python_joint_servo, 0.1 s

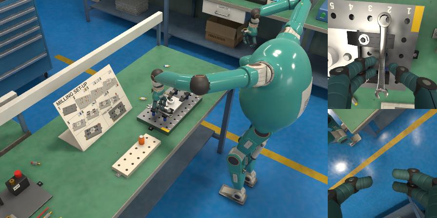R joints 44 111 -45 132 101 -71 72, 284 -392 152, 1 1 -100, 82 -57 1, 30, tips 0 -24 130, 12 23 131, -12 23 130. L joints 80 86 -90 89 -76 69 109, 446 451 91, 0 -4 -100, -2 100 -4, 21, tips 0 20 146, 12 -18 147, -12 -18 147. Torso joints 489. Base. Camera -357 1583 1311, 42 -62 -66, -82 -57 1
right.servo_j([0.766, 1.940, -0.791, 2.298, 1.760, -1.237, 1.265])
right.gripper.move(0.030)
right.move_thumb(0.000, -0.024, 0.130)
right.move_index(0.012, 0.023, 0.131)
right.move_middle(-0.012, 0.023, 0.130)
left.servo_j([1.405, 1.494, -1.569, 1.558, -1.334, 1.206, 1.898])
left.gripper.move(0.021)
left.move_thumb(0.000, 0.020, 0.146)
left.move_index(0.012, -0.018, 0.147)
left.move_middle(-0.012, -0.018, 0.147)
torso.move(0.489)
base.move(0.000, 0.000, 0.000)

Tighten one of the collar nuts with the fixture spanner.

right.move_middle(-0.012, 0.023, 0.131)
left.servo_j([1.383, 1.487, -1.571, 1.550, -1.336, 1.177, 1.890])
